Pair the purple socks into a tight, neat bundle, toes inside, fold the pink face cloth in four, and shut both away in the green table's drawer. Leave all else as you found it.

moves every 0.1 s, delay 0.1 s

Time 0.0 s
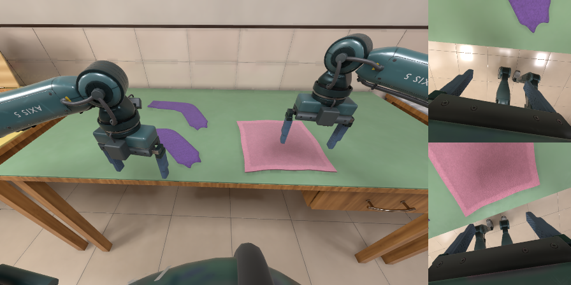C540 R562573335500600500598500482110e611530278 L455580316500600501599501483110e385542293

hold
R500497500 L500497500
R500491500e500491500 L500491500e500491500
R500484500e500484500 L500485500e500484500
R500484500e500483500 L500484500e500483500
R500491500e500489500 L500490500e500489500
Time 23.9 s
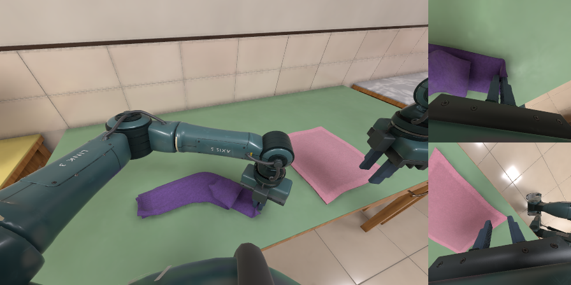C540 R596582315500600500483500401034e630535249 L530612312500600500586500449003e456555319

L497501501
L498501501
hold
hold
hold
L495491503499500498500
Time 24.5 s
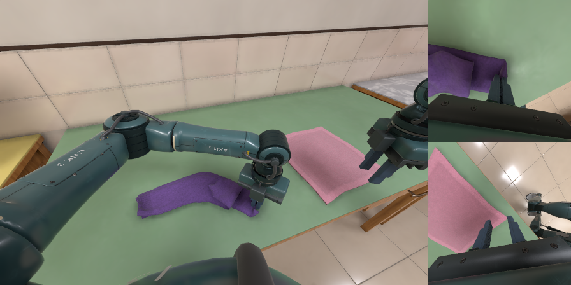C540 R596582315500600500483500401034e630535249 L529612313500600500586500449003e455555319

L491481506498500496500
L488478508497500494500
L486481509495500493500
L483485511494500491500
L482489512494501490500
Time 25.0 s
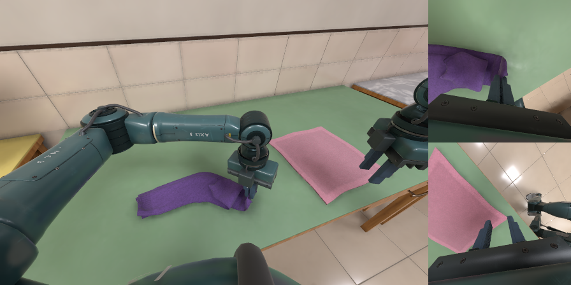C540 R596582315500600500483500401034e630535249 L523603316510599494585488449003e445552320

L481493512493501489500
L481496512492501488500
L480500513492500487500
L481503513492500487500
L482506512492501488500
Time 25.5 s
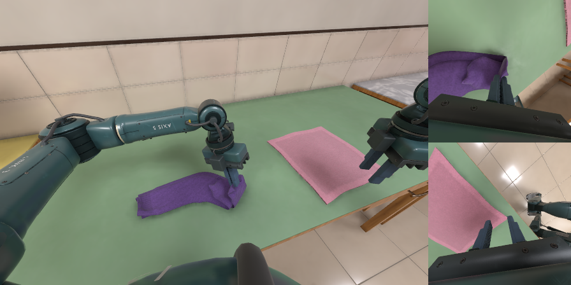C540 R596582315500600500483500401034e630535249 L513601323532593481579463451003e425557316

L482509511492501488500
L484513510493500489500
L486514509494500490506
L491508506
L496502503499500498511
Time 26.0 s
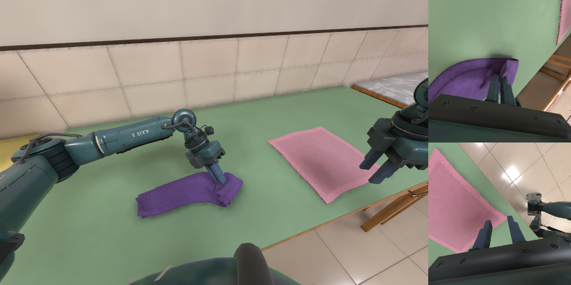C540 R596582315500600500483500401034e630535249 L504607328549581469569442457008e412565309

L499497502
L499497501500500500508
L498497501
L498498501
L499498501
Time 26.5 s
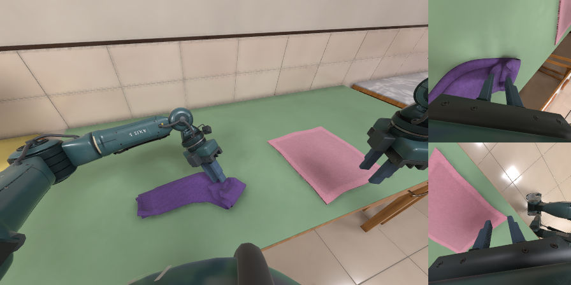C540 R596582315500600500483500401034e630535249 L503606329550581469568441457025e411565309

hold
L500500500
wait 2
L493490504503500505500
L489479507506500510505
L495476503510500516500
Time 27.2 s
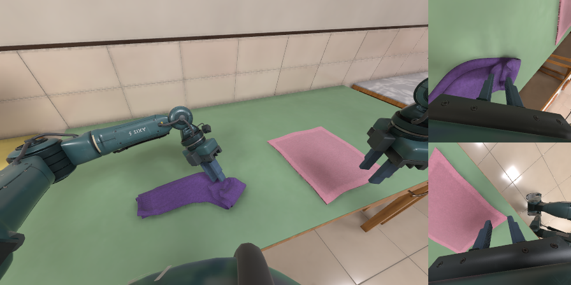C540 R596582315500600500483500401034e630535249 L502604330548583470570444456025e411564309

L506481494513500522512
L517487486516500525500
L525491481517500525508
L528493479516500525500
L526493480515499524500
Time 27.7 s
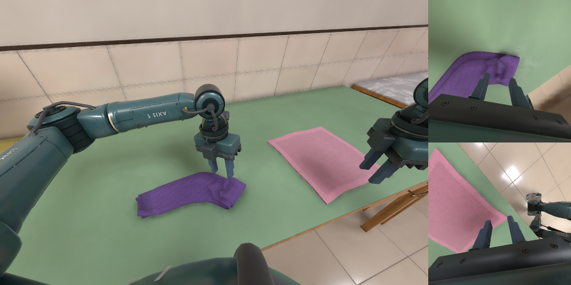C540 R596582315500600500483500401034e630535249 L507594326511599493584487447045e427549318

L516495488510499515500
L506498496
hold
hold
hold
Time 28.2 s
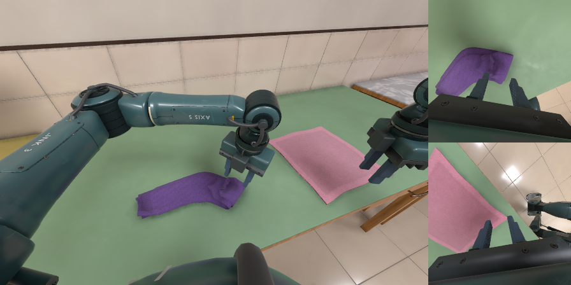C540 R596582315500600500483500401034e631535249 L514592320488599508585514449045e446542321

hold
L500513499
L502526499500501500503
L502531499
L502530499500500500500
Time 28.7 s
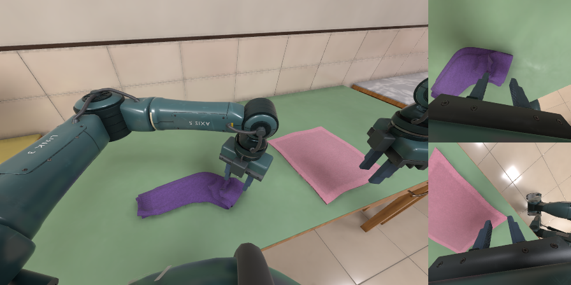C540 R596582315500600500483500401034e630535249 L514598320488599508584514448047e446545320

L501525499
L501518500
L500514500
L500512499
L500506500
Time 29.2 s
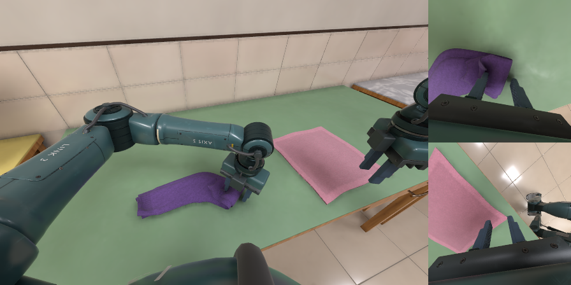C540 R596582315500600500483500401034e630535249 L515610320488599508584514448048e447551320

L500502501500500500488
L498501502
L496501503500500500476
L495501503
L495501502499500500490
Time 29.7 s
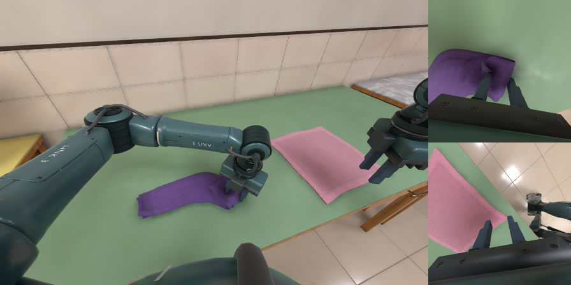C540 R596582315500600500483500401034e630535249 L514611321488599508584514448031e446552320

L495501503499500500490
L494502503500500500490
L494502503500500500492
R500500500 L495502503500500500494
hold
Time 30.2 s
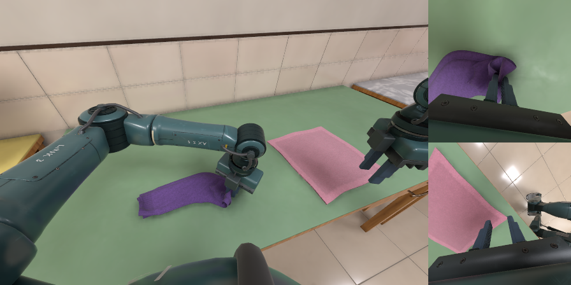C540 R596582315500600500483500401034e630535249 L512611322488599508584514448008e444551320

L498502501
hold
hold
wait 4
L494492502498498497500
L489481504496495495500
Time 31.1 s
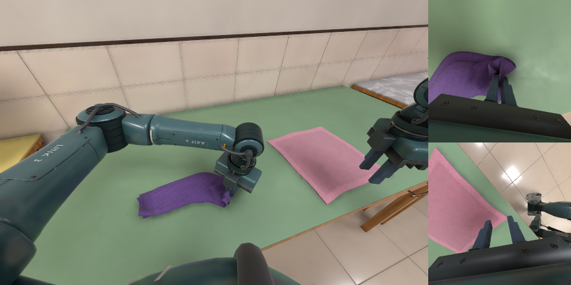C540 R596582315500600500483500401034e630535249 L511611323488599508584514448007e443551320

L486476504495493492500
L485478503495491489500
L482482504494489486500
L480486504493487484500
L480491504493486483500
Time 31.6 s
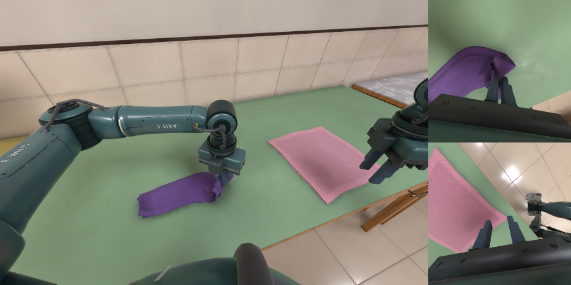C540 R596582315500600500483500401034e630535249 L503600324505600499592495460007e426550318

L481495503494487483500
L482499503495486482500
L482502503496486482500
L483506503497486482500
L483510503498486481500
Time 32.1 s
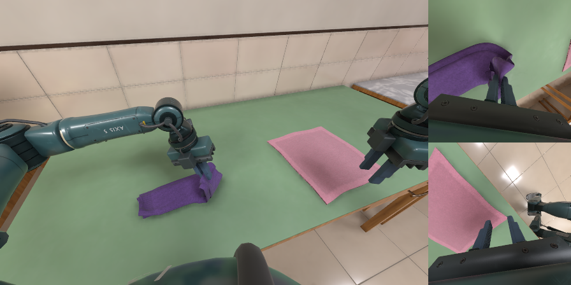C540 R596582315500600500483500401034e630535249 L493598326539592495591461486007e401555305

L484514503498487482500
L485516503499489484503
L491510502500493490500
L496502501500497497509
L498498500
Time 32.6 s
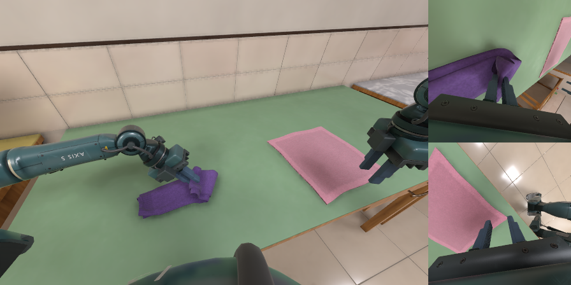C540 R596582315500600500483500401034e630535249 L485605327564577504577436505010e385559289

L498497500500500500511
L498497500
L498497500
hold
hold
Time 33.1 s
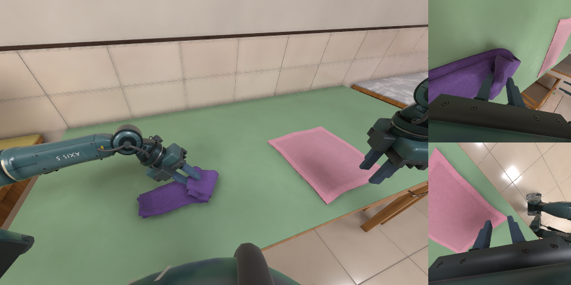C540 R596582315500600500483500401034e630535249 L484603327564577505576436505030e384558288

hold
L491489500500502507500
L484479499501504515505
L493479500501506523500e519485527
L508484502501508529508e541485547
